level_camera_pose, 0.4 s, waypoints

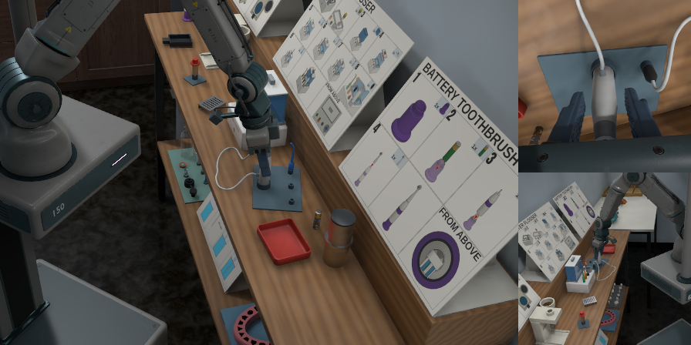R 90 942 1196, 25 97 0, 1 0 100, 41. Base. Camera 1811, 5 63 78, 100 -8 0
R522735549525597500501500600041 B500500500

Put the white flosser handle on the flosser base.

R523736549525597500501500600001
